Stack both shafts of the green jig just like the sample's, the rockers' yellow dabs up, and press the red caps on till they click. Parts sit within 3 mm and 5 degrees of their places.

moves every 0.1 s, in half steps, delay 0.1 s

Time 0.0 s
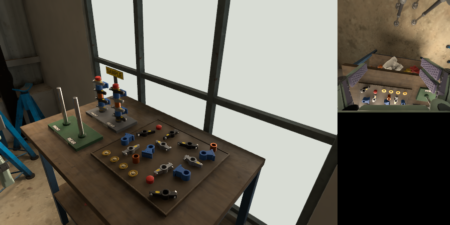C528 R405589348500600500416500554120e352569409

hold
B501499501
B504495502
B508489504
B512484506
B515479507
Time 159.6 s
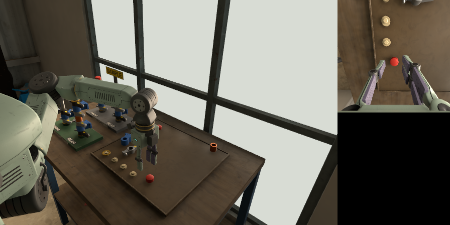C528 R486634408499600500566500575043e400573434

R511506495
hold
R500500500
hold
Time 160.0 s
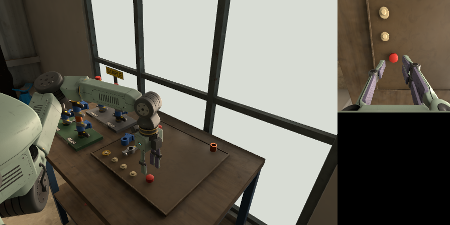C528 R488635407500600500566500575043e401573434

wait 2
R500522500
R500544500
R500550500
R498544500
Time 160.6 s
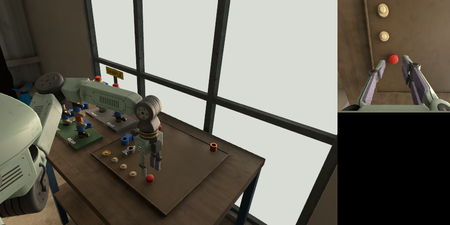C528 R488641407500600500566500575043e402576436

R500532500
R500524500
hold
hold
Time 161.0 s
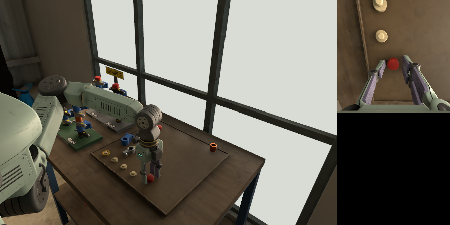C528 R487647407500600500566500575043e402578436

hold
R500500500500502500477
hold
R500500500500500500500
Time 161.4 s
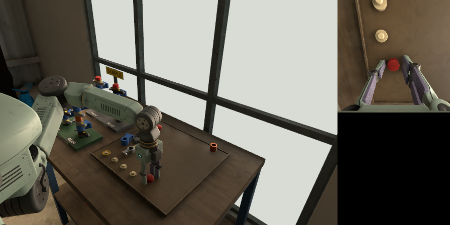C528 R487647407500600500567500574039e402578436

hold
hold
hold
hold
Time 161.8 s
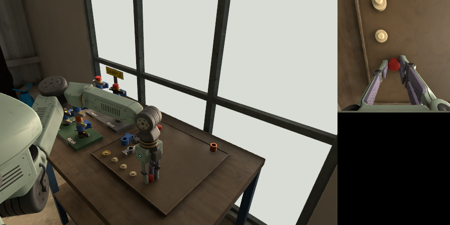C528 R487647407500600500567500575028e402578436

hold
hold
hold
R500492500
R498482502
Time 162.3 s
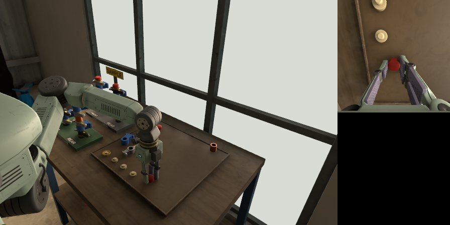C528 R487647407500600500567500575028e402577436

R489460509e483492494
R476440517e466486488
R452424532e439482482
R431418547e418486476
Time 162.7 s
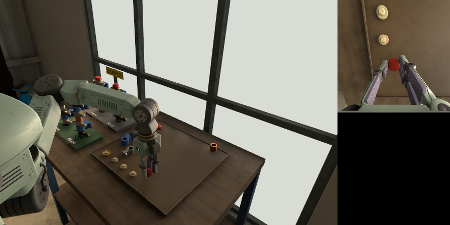C528 R484637410501600500567500574028e394575434

R413416561500504502500e405492470
R406422566501508504500e407500467
R404426569501510504500e415506466
R400428571501512504500e423510467
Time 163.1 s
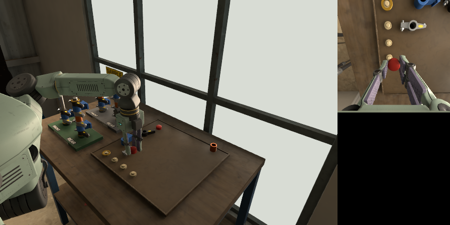C528 R466620423500600500569499572028e374575427

R400434573500514502500e431514468
R397436576500514502500e434494456
R395438578500514502500e441482449
R397440576502514502500e451472446
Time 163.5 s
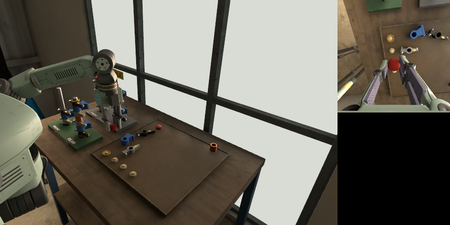C528 R447607437500600500575500566028e363576421

R397444578500514502500e462474452
R395446580500514502500e473480463
R393450582500512500500e481474464
R393458582e491478475
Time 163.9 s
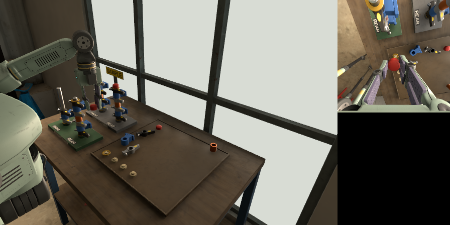C528 R422593455500600500582500557028e353570410

R403472577500504502500
R418492567
R443502545
R467506526
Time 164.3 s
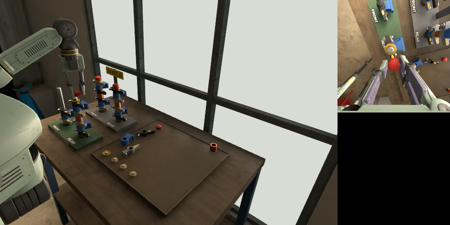C528 R403588470501600499584500554028e353570409

R487504512
hold
hold
hold
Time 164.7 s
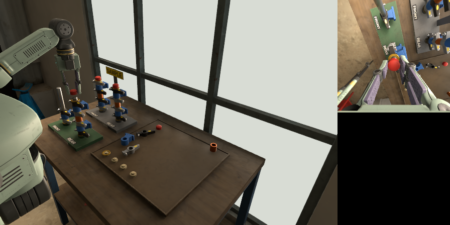C528 R401589472500600500584500554028e353570409

hold
R500512500
R500524500
R500526500
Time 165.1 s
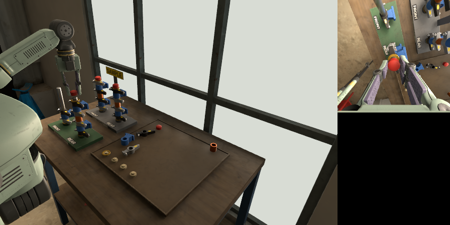C528 R401591472500600500584500554028e352570409

R500522500
R500518500
R500518500
R500514500
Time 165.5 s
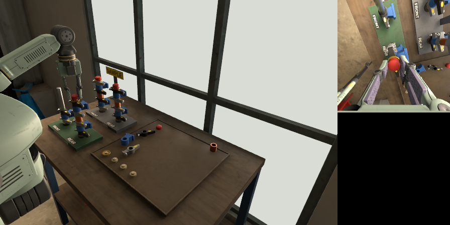C528 R401595472500600500584500554028e350573409

R500514502
R500514502500500500500
hold
hold
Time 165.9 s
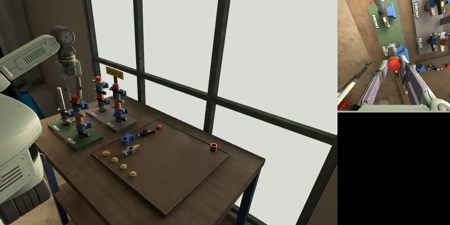C528 R401596472500600500584500555028e350573409

R500506502
R500498502
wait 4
R500500502500500500515
hold
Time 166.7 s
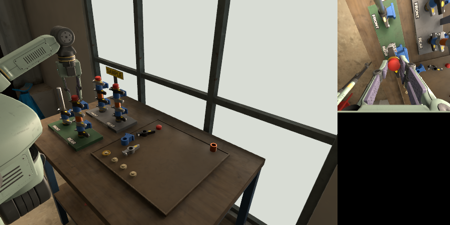C528 R401596472500600500584500555028e350573408

hold
hold
R500500498
hold
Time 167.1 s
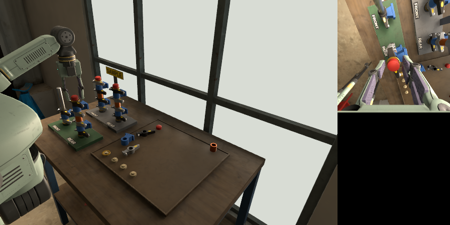C528 R401596473500600500584500555043e350573409

hold
hold
R502492500
R506484497
R523474489
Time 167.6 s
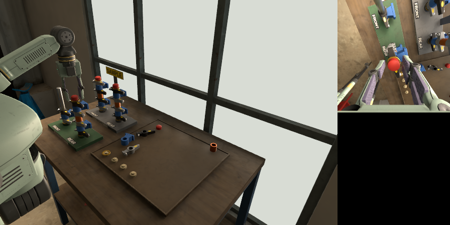C528 R401594472500600500584500555043e351572409

R544470482
R578480478502502502500
R606498476502504502500
R621516481504510503500
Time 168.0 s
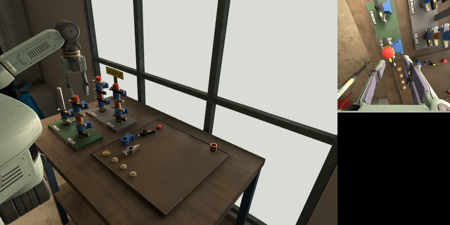C528 R413590468499600501584500554043e357568412

R629528486506516503503
R632536489511520505503
R628540492513522504503
R630544494513524504495
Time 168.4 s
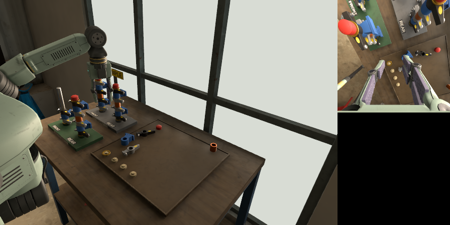C528 R441596465496600507590501543046e371565420

R628546496513524504500
R630546496514524502500
R628544496514524502500
R627544496514524502500e594524539
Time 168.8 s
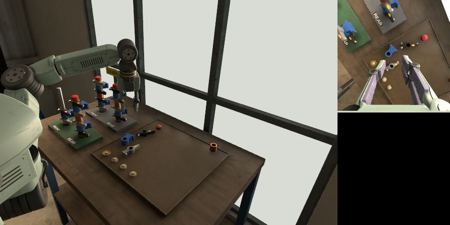C528 R468606463494598517596501527041e390565428

R630546496514524500500e600546544
R628546496514524500500e601542534
R628544494514524500500
R632542491514524500500
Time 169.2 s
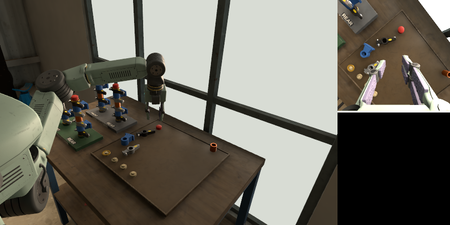C528 R495615462496596527599501510041e412573435

R632542493516524498500
R634540491516524498500
R634538489516524496500
R631536485514522496500
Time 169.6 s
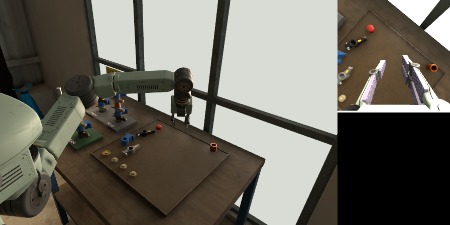C528 R523624459502593536600501493041e435577433

R627536484512520497500
R611530484510514497500
R593526484506510497500
R559518490
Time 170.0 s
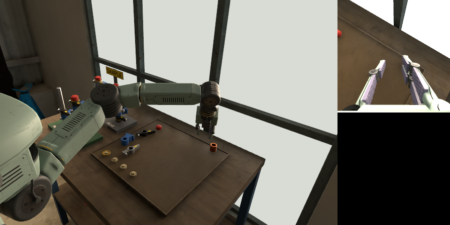C528 R546630456507591542598500482041e452581427

R532514498
R512506502
hold
hold
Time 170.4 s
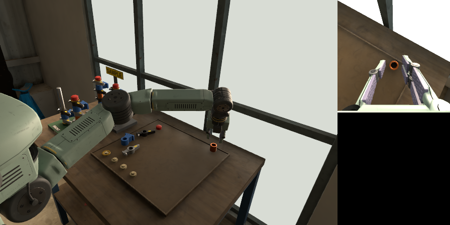C528 R555633454509590543598500480041e460584423

hold
hold
R500522500
R500544500
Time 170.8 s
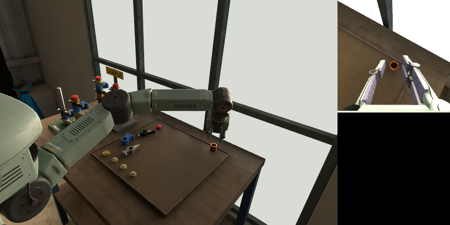C528 R555633454509590543598500480041e460584424

R500552500
R500546500
R500534500
R500524500
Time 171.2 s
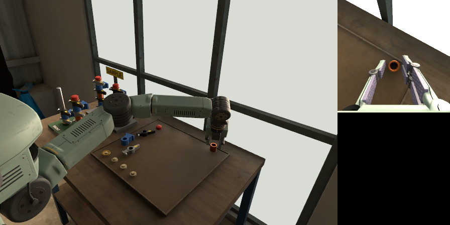C528 R555643454509590543598500480041e459589425

hold
hold
R500500500
R500500500500500500476
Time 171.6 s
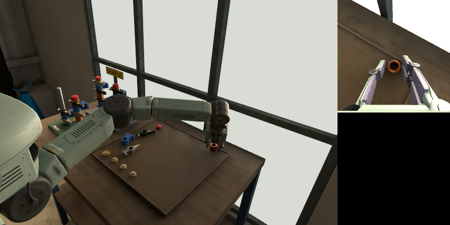C528 R555645454509590543598500480041e459590426

hold
hold
hold
hold
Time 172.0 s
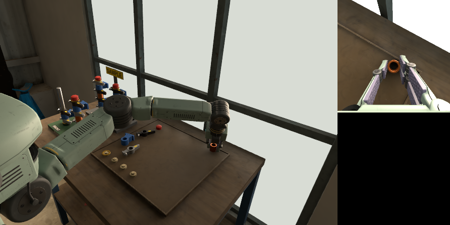C528 R555645454509590543598500480028e459590426

hold
hold
hold
hold
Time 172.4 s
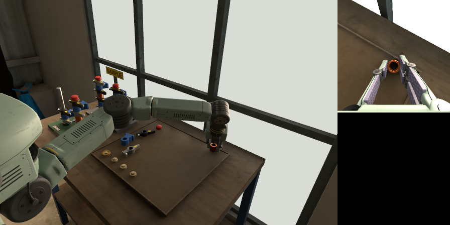C528 R555645454509590543598500480028e459590426

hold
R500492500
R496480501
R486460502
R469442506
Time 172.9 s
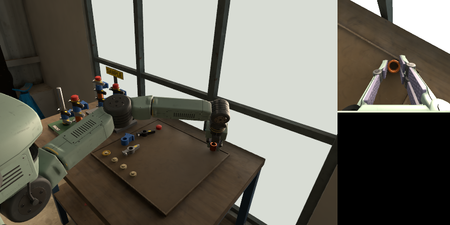C528 R555643454509590543598500480028e458587426

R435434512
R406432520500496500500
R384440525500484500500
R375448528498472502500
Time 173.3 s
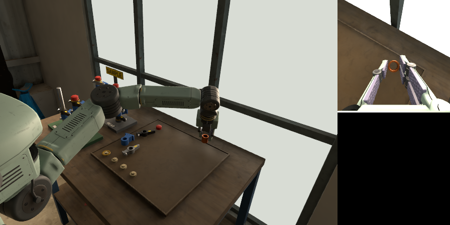C528 R539629458509589544598499482029e441578431

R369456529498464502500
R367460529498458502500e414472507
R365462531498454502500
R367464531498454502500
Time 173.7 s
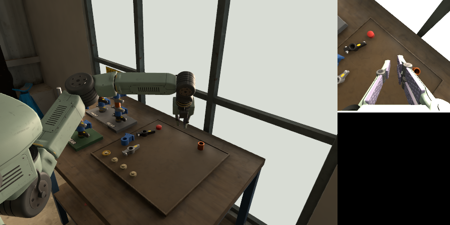C528 R511619464497590544600499508017e421571433

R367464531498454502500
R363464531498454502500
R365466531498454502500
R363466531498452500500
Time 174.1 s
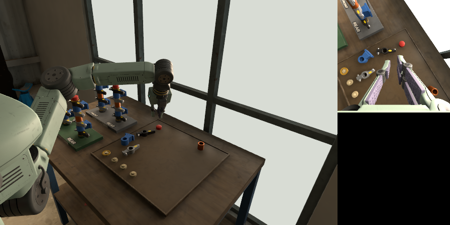C528 R483611471483590541592499540017e403566431

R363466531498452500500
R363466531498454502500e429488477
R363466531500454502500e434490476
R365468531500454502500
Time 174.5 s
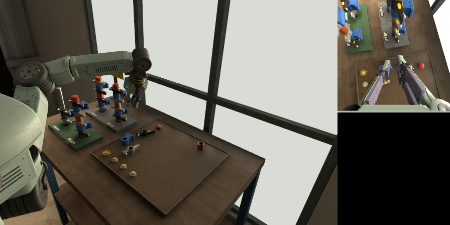C528 R455604477471590532573499568017e387562425

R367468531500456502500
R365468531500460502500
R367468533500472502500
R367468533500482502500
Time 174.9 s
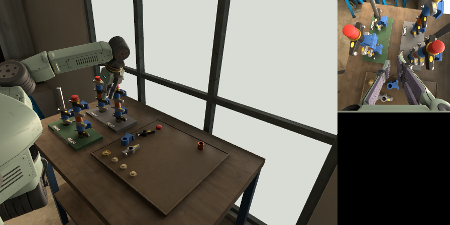C528 R426597484462590522550499587017e375560419

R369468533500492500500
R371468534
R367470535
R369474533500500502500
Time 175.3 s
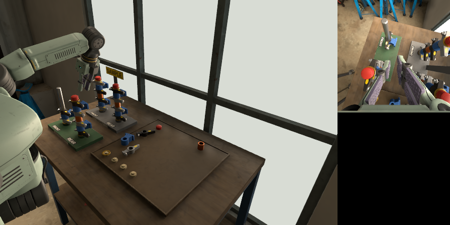C528 R398590492462590520545500589017e365560412

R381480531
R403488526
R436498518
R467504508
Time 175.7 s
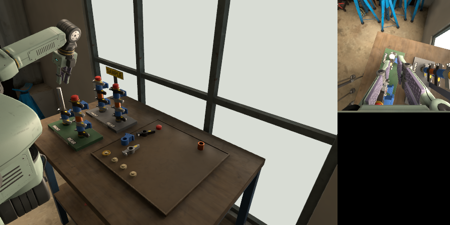C528 R376587498461590520545500589017e361561409

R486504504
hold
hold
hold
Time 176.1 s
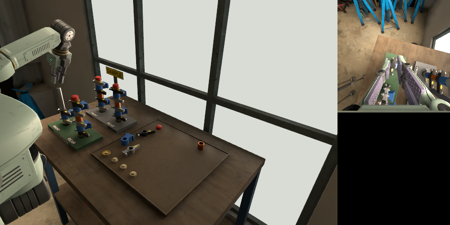C528 R372587499461590520545500589017e359561409

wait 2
R508500499500500500524
R520500496
R541502491
R563506486e511502511
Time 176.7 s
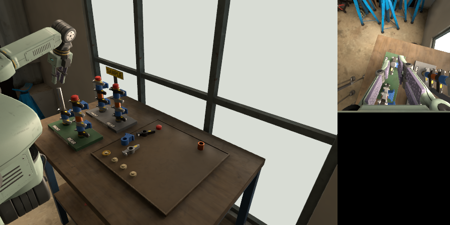C528 R374587498461590520545500589027e360561409

R588512481500502500500
R612518476500506500500
R623522470500512500500
R627528470498518500500
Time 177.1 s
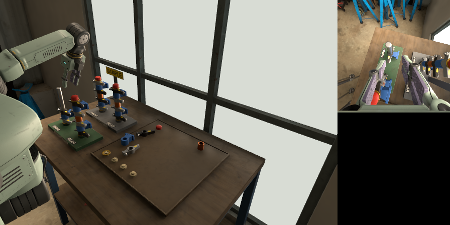C528 R395590493461590522548500588041e365560413

R629532470498522498500
R631532469500524498500
R629532470500524498500
R631534469498524498500
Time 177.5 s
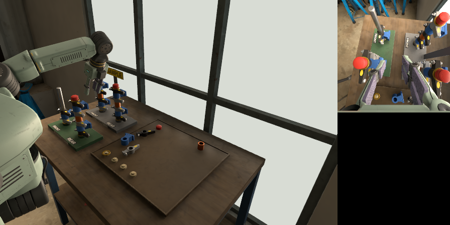C528 R422597486465590528562500579041e373561418

R629536470498524498500e557512539
R629536470500524498500e561514539
R627536470500524500500e567514534
R631538467500526500500
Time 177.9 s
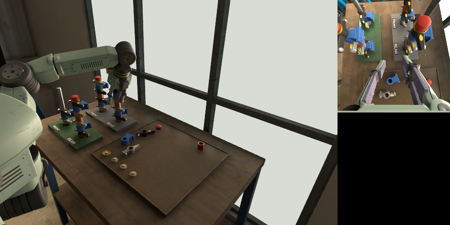C528 R450604480471590533574500567041e387563426

R629540468500526498500
R629538468500526498500
R625538470500524498500
R629540470500524498500
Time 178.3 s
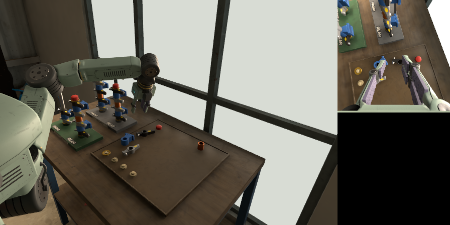C528 R474611473476590537584501554041e401565430

R625542470500524498500
R629542468502524500500
R627540470502520500500
R627540470502516498500
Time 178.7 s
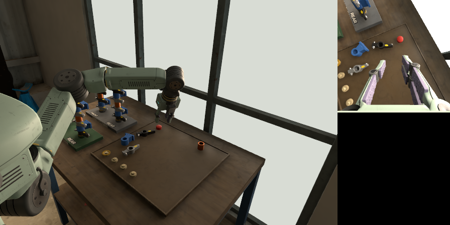C528 R505621465483590541593501537041e428572432

R623540470
R625540470500504498500
R610534474
R590526479
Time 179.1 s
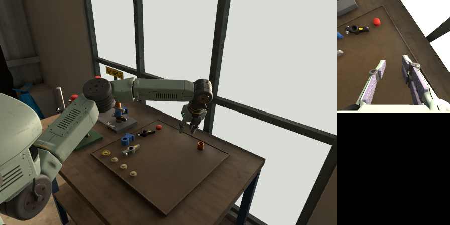C528 R528629459485590541595501532041e447577428

R559514487
R535506493
hold
R502500502
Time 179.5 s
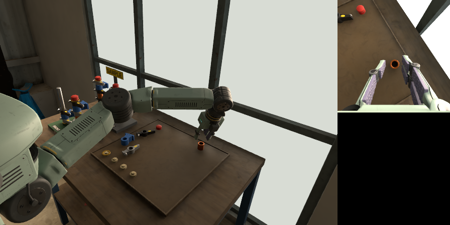C528 R542633456486590541595501532041e461582422

hold
hold
hold
R499522504
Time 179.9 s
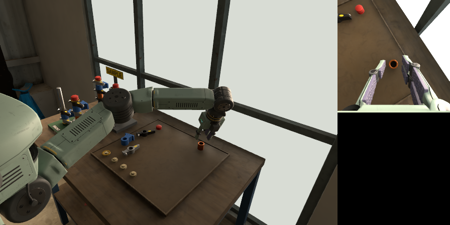C528 R542633456486590541595500532041e461582422

R497542504
R497552504
R498546502
R500534502
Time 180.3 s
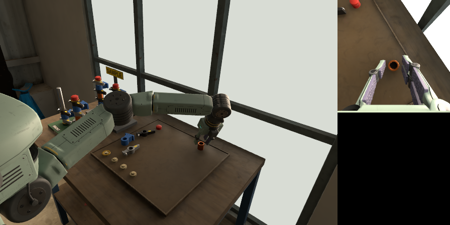C528 R542642457486590541595500532041e460586424

R500524500
R500512500
hold
hold
